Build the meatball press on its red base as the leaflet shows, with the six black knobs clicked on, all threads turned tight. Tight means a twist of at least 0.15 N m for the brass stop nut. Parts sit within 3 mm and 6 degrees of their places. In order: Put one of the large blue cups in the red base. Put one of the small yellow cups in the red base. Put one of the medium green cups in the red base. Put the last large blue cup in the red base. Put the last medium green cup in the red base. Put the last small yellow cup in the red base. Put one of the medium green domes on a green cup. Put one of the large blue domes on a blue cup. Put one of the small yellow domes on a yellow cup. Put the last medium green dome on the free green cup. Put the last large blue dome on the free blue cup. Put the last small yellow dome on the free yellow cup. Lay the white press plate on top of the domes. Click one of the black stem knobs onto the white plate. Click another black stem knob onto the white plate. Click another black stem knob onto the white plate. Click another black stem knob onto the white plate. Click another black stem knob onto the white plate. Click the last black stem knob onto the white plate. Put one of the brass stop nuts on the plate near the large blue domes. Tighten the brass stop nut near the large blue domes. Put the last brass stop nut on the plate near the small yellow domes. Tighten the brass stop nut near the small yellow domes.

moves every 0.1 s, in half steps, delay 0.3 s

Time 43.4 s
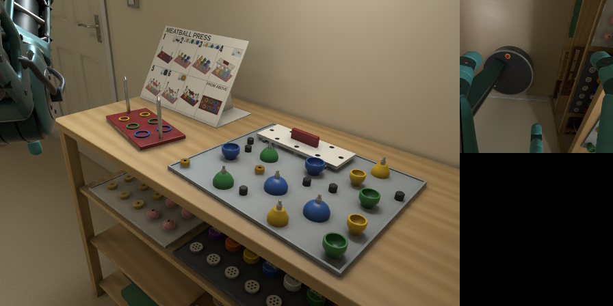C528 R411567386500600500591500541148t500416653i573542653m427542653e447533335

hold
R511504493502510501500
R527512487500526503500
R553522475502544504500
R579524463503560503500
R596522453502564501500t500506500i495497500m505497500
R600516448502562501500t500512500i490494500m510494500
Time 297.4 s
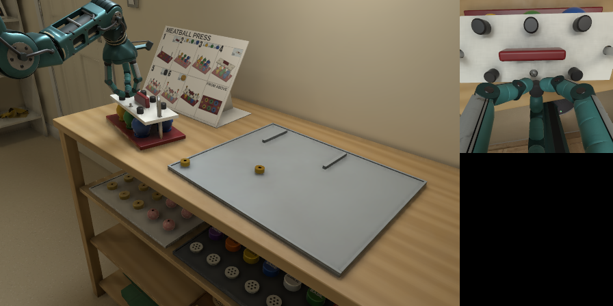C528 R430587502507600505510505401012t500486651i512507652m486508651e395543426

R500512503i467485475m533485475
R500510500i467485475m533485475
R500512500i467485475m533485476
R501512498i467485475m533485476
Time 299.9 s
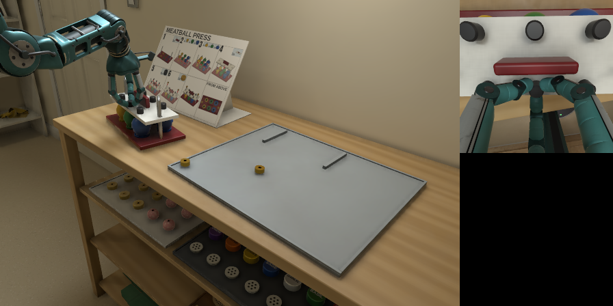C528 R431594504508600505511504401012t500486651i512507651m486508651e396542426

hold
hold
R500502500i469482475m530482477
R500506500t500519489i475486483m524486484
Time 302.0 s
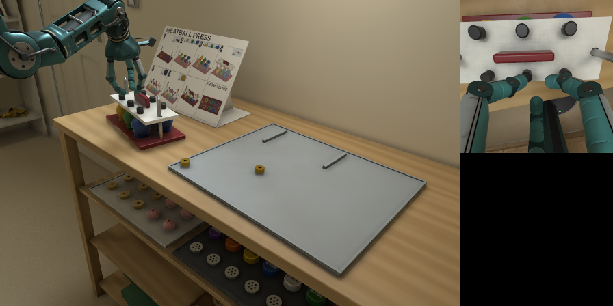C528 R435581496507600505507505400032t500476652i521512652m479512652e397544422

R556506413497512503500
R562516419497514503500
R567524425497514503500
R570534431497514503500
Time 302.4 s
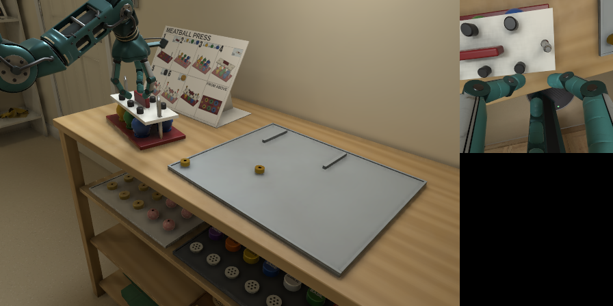C528 R446580477505600504498504400035t500474652i522513652m478513652e400547412

R573540436497514503500
R574548445497514503500
R573554449497514503500
R566560454497512503500
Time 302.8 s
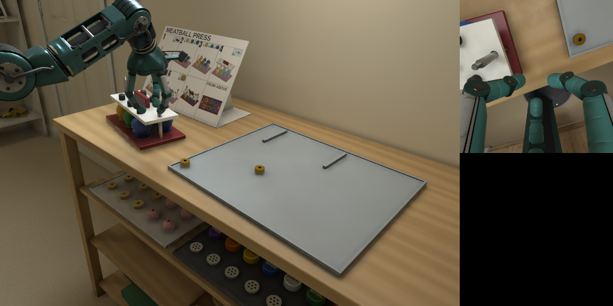C528 R460586461503600502488503401035t500474652i522513652m478513652e405547406

R558562460499510502500
R541556474497508500500
R520542489
R507522495
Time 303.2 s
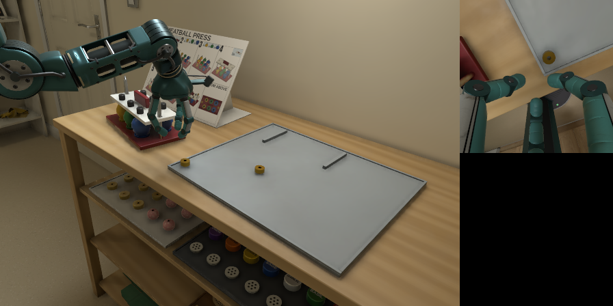C528 R474597451500600501478501402035t500474652i522513652m478513652e413544404

hold
hold
R499500502
R499504502
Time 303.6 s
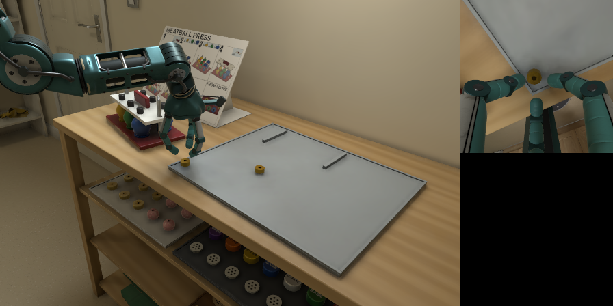C528 R479605448500600499476499403035t500474652i522513652m478513652e415543404

R499514504
R498524506
R498528506
R497530503
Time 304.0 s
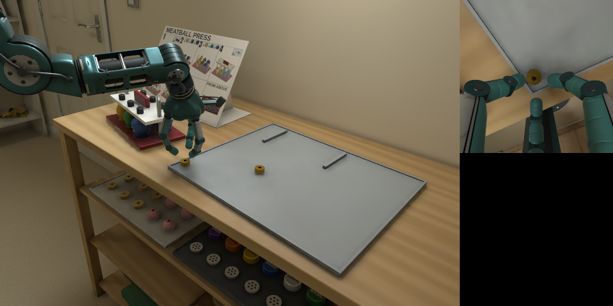C528 R479605448500600500476500403035t500474652i522513652m478513652e414543404

R500528500
R500522500
R500512500
R500504500
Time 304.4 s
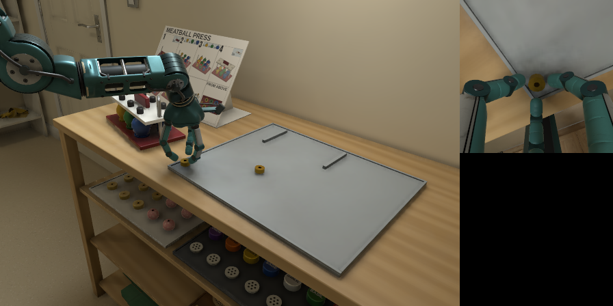C528 R478612449500600499476499403035t500474652i522513652m478513652e415542405

hold
Rt500502500i498499500m502499500
Rt500505500i496498500m504498500
hold
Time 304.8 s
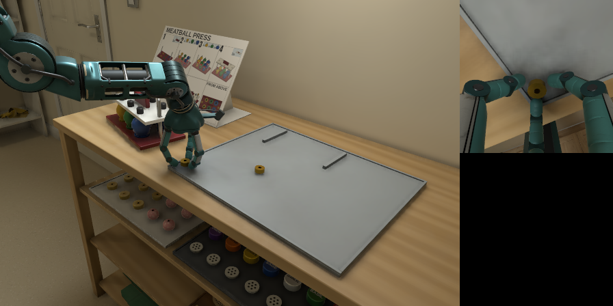C528 R478614449500600500476500403034t500474652i522513652m478513652e415542405

Rt500505500i496498500m504498500
Rt500505500i496498500m504498500
Rt500505500i496498500m504498500
Rt500499500i496498500m501500500
Rt500507496i491495495m510494495
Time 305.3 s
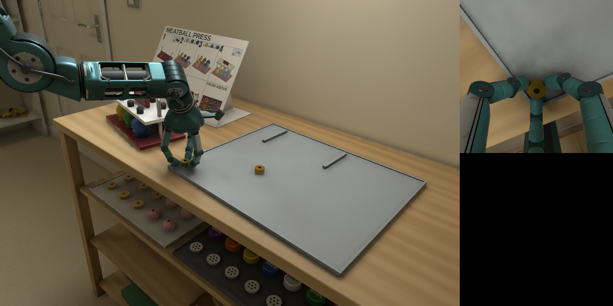C528 R478614449500600500476500403024t500480652i518510652m482510652e415542405

Rt500515492i481489488m519489488
Rt500516492i481489488m520488488
Rt500514493i482490489m518490489
Rm517490490
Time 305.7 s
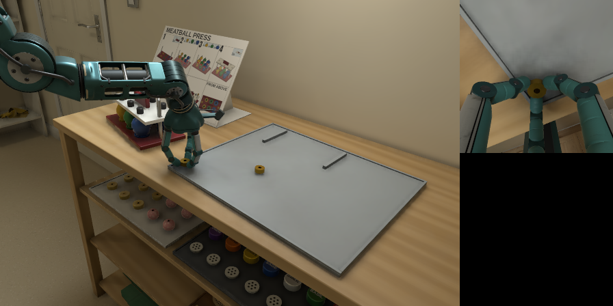C528 R478614449500600500476500403019t500483652i516509652m484509652e415542405

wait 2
R500474500
R499448504500498500500
R490426518500486500500
R478414531500470500500t500516492i480488487m520489488
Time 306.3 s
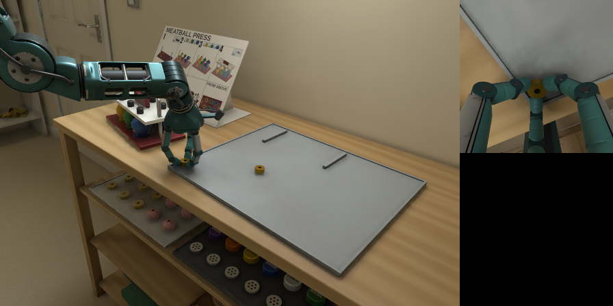C528 R478614449500600500476499403019t500483651i516509652m485509652e415542405

R468410549500456500500t500515493i481489488m519489489
R464414561499446502500t500517492i478487486m521488487
R460418568499440502500t500518490i476486484m523486485
R457420574500436503500t500519490i475485483m524486484
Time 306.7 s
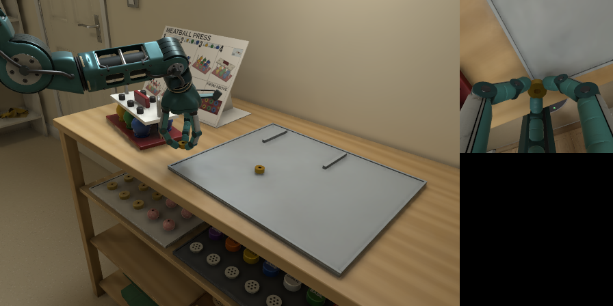C528 R475597454501600500490500400019t500483651i516509652m485509652e415542407

R455424577500434503500
R453428576502432501500
R456438573500434500500
R458454567499440502500
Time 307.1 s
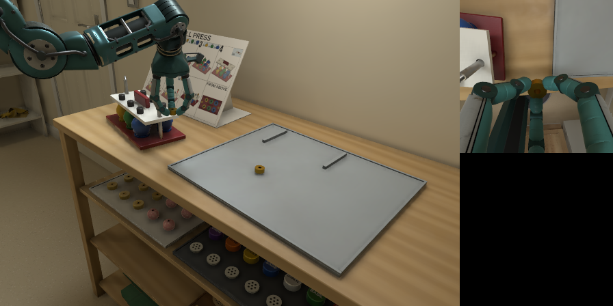C528 R467580468500600500533500406018t500484651i516509652m485509651e419535418

R470484548500456503500t500517492i478487486m521488487
R482512527502476501500t500518490i476486484m523487485
R494516510500490500500t500513493i482489489m517490490
hold
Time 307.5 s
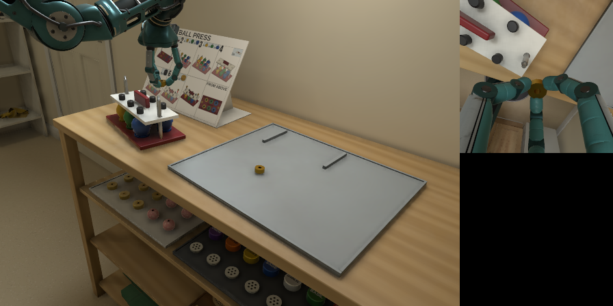C528 R457569483501600500572499430018t500484651i516509652m485509651e422525429

R501500498502500501500i482489489
Rt500513494i482489489
hold
R500500500500498500500
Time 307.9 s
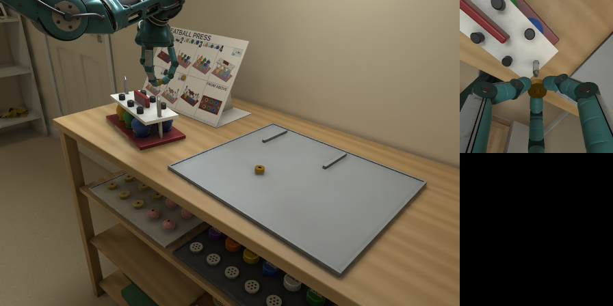C528 R456571485500600500577500436019t500483651i516509652m485509652e422525430

R500508500500486500500
R497514500501474498500
R497518500501468498500
R497518500500468500500
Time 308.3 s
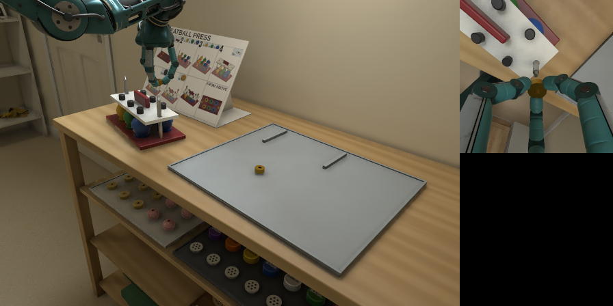C528 R456572485500600500578500437019t500483652i516509652m485509652e422524430

R497518500500468500500
R498516499500470497500
R498514499500480497500
R500510500
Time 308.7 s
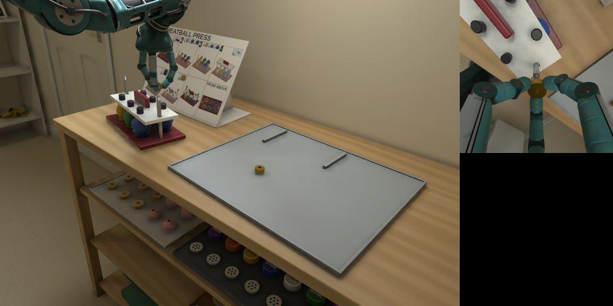C528 R456576485500600501590500456019t500483652i516509652m485509652e423521433

R500510500
R500510500
R501508498
R500508500
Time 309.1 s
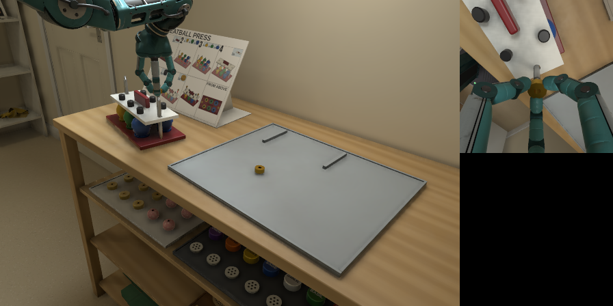C528 R456579485501600501594499467019t500483652i516509652m485509652e423519434

R500510500i482488489m517491491
R500508500i482488489
R500506500t500515493i481488488m518490490
Ri481488488
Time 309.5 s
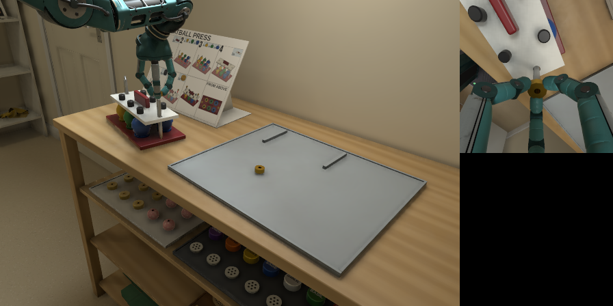C528 R456581485501600501594499467019t500483652i516509652m485509652e424519434

Rt500516492i478486486m521488488
Rt500518490i476485483m523487485
R502502501500506500500t500519490i475484483m524487485
R502502501500536500500t500518490i476485483
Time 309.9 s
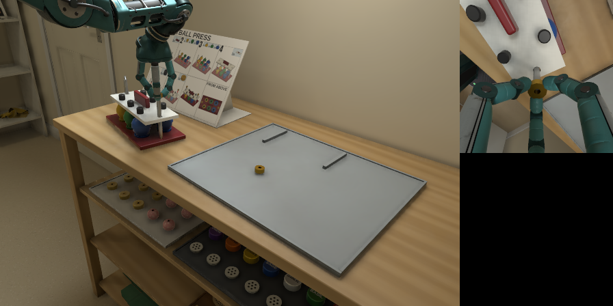C528 R456581485502600501594499467018t500483652i516509652m485509652e424519434

R502502501500568500500i476485484m523487486
R500502503500586500500t500518491i477485484m523487486
R500502503502588501500
R502502501502590501500t500517491i477485485m522488486
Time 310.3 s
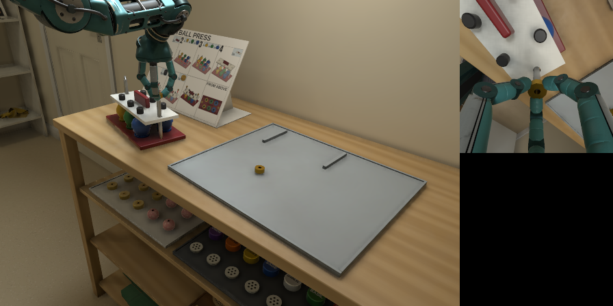C528 R456581485502600500583499445018t500484651i516509652m485509652e421524431

R502502501500590500500
R502502501500588497500
R502502501501584498500t500513494i482489490m517491491
R502500501501560498500t500504498i494496497m506497497
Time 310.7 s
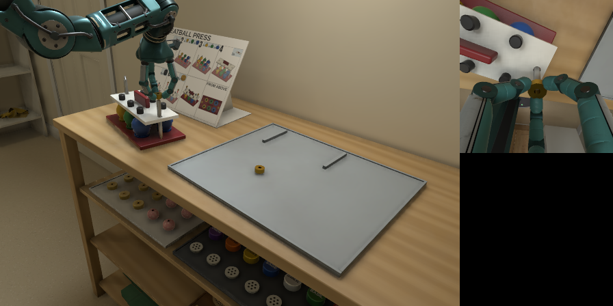C528 R456581485501600499534499406018t500484651i516509652m485509652e414534425

R502500501500530500500t500499500i501500500m499500500
R502500501500510500500t500499500
Rt500498500i501501500m499501500
Rt500498500i501501500m499501500
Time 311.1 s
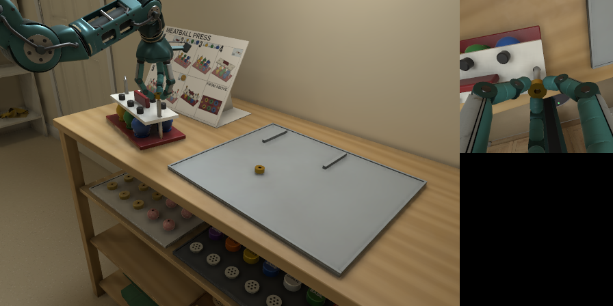C528 R456581485501600499491499400021t500482652i517510652m484509652e409539423

Rt500498500i502501500
R500500500500494500500m499501499
R498500499500464500500i500500499
R501500498500428500500t500499500
R501500498499410502500t500498500i501500500m499501500
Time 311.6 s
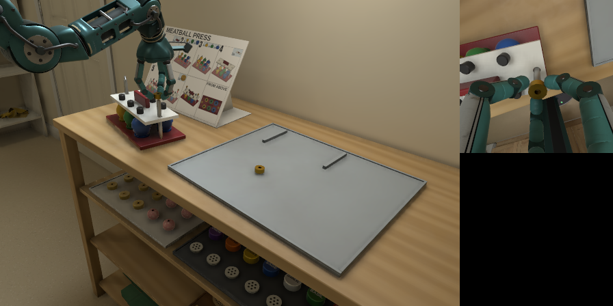C528 R456581486501600499491500400026t500480652i519511652m482511652e409539423

R502498501500406503500m499500501
R500498500500406503500
R501498498502408501500
R501496498502408501500t500499500
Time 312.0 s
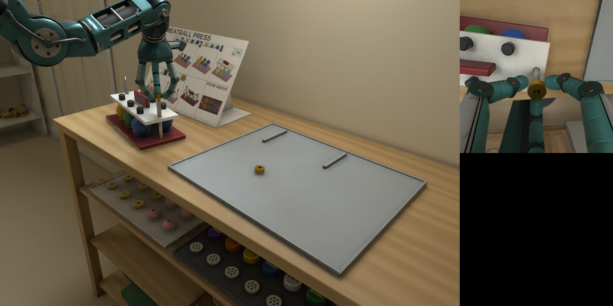C528 R456581485501600499541499409028t500478652i519511652m481511651e416532426

R500496500499412502500t500502500i499499500m502499500
R499498502499440502500t500504500i497498500m504498500
R500498500500470500500m504498500
R500500497500494500500t500504501i497498501m504498500
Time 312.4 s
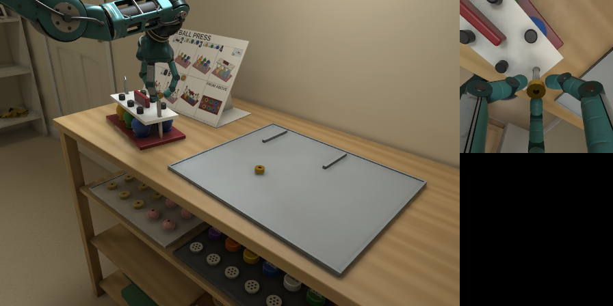C528 R456581485500600500589500454029t500477652i520511652m480511652e424519434

R500500500500514500500t500499501i497498501m500500499
R501502498500554500500t500499500i496498501
R501502498500590500500t500506497i494497496m508495496
R498500499500608500500t500512494i488493492m515491493
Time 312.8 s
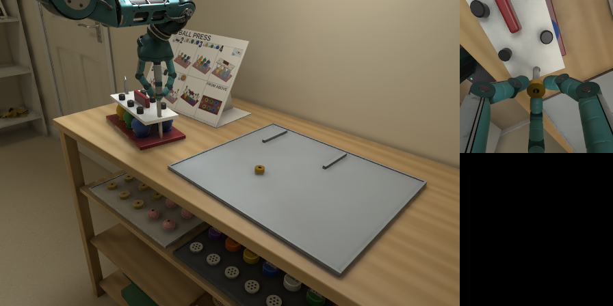C528 R456581485500600500596500472022t500481653i517510653m483510653e425516435

R497500500500612500500t500516493i484491489m519489490
R497498500501612498500
R499498502501612498500i485491491m517490491
R497498503501612498500
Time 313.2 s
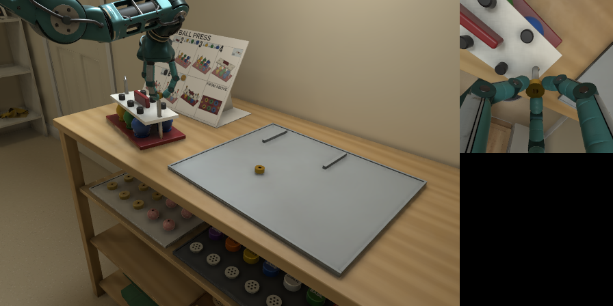C528 R456581485500600499560499420019t500481652i515508652m484509652e417531426

R497498503501606498500t500511495i489493494m513493494
R499498504501572498500t500504499i496498498m505497498
Rt500499500i501500500m500500499
R500498503498466499500t500498500m499500500
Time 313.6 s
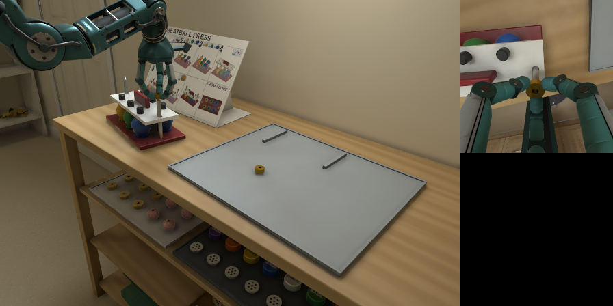C528 R456581485499600500484500401019t500481652i515508652m485509652e408540422

R500500503498412499500i501500499m499501499
R502500501500388500500t500498500i501500499m498501500
R502500501500384500500t500498500m498501500
R503500500500384500500
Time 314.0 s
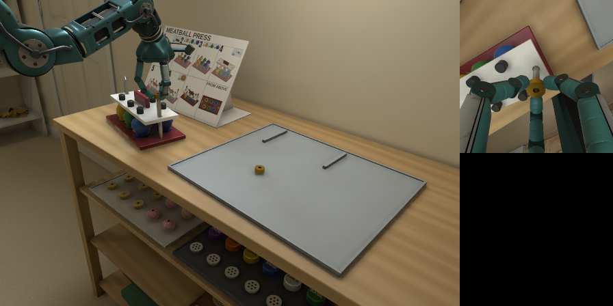C528 R456581485500600500480500402023t500479653i517510652m483510652e409539422

R501500498502384501500
R500498500500386503500i501501500
R500498500499392502500t500503500i499500501m501499501
R499498502500426500500t500505500i498499501m503498501
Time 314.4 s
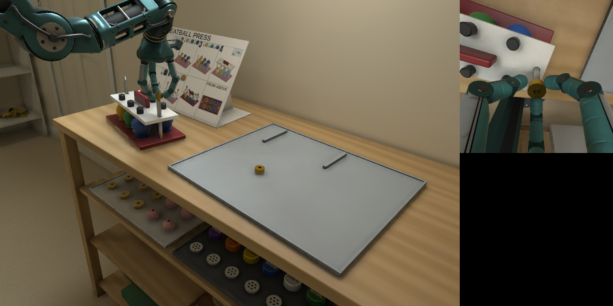C528 R456581485501600500560499420027t500477653i518510652m481511652e419528428

R497498500502464501500t500505500i497498501
R498498499500494500500t500505500i496498500m501500500
R501500498500514500500t500503498i496498498m505497497
R501502498500552500500t500508496i490494494m512493494
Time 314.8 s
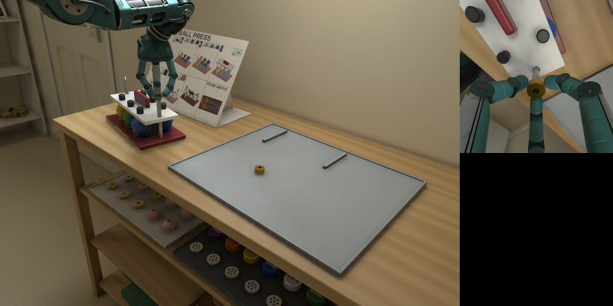C528 R456581485500600500596500472023t500481653i517510653m482510653e425516435

R501502498500590500500t500509495i488493493m514492493
R501500498500610500500t500510495i488493493m514492493
R500498500500612500500t500511495i486492493m515491492
R498498499500612500500t500513494i485491492m517490491
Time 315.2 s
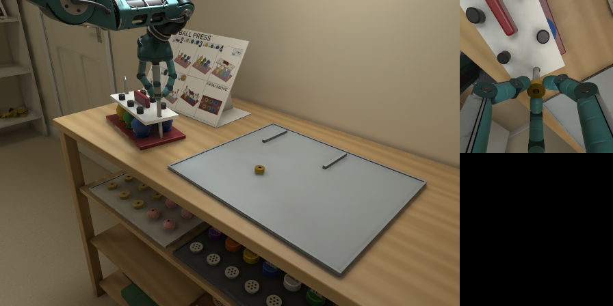C528 R456581485500600500587500450020t500482652i516509652m483510652e422524431

R498500499500612500500i484491491m518490490
R497500500500612500500
R499498502501604498500t500510495i488493493m513492493
R499498502501570498500t500503499i496498498m505497498
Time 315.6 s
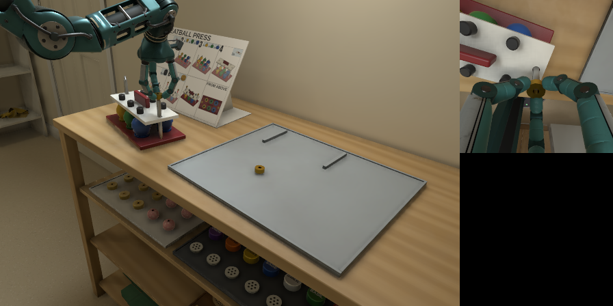C528 R456581485500600499523500403019t500482652i515509652m484509652e412536423

Rt500499500i501500500m499500500
R499500502498466499500t500498500i501500500
R499500502498414499500t500498500i501501500m499501500
R500500500500390500500t500498500i501501500m498501500
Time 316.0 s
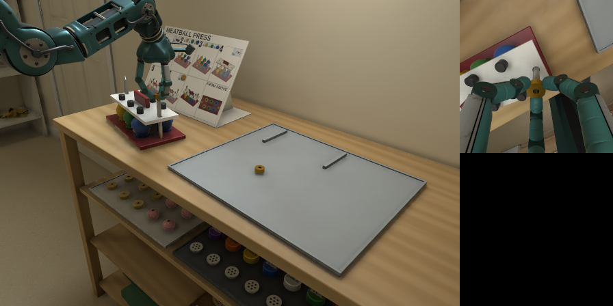C528 R456581485500600500463500407021t500482652i516509652m483510653e406540422

R501500498500384503500t500497500i502501500m497501500
R501500498500384503500t500498500
R500500500500384503500
R500500500500384500500t500499500
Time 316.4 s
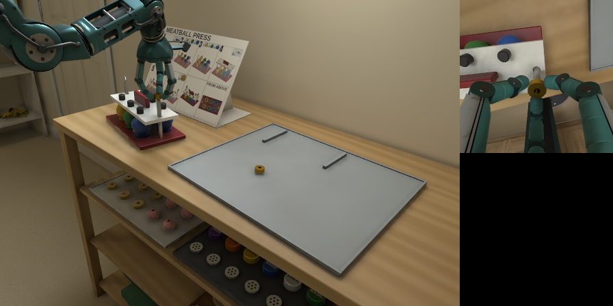C528 R456581485501600500521500402026t500479652i518511652m481511653e414535424

R500498500500392500500t500503500i498499500m503498500
R499498502500426503500t500505500i496498500m505497500
R497498500500464503500t500505500i496498500
R498498499500488500500t500505500i496497500m501500500
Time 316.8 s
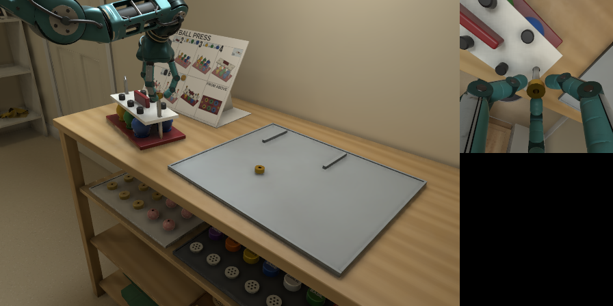C528 R456581485501600500587499451029t500477652i519511652m480512653e423520433

Rt500503498i496498497m506497497
Rt500507496i490494494m511494494
Rt500509495i487493493m514492493
hold
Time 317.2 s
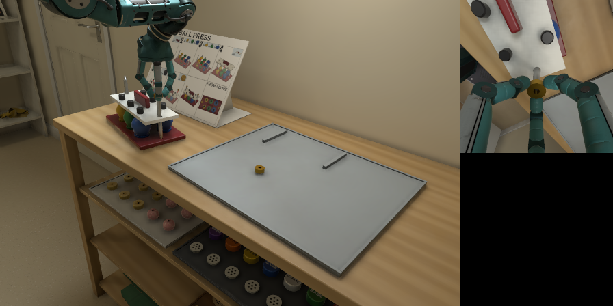C528 R456581485500600500597500474022t500482653i517510653m482510653e425515436

R501498498500506500500
R501498498500518500500
R501498498500554500500
R501498498500588500500
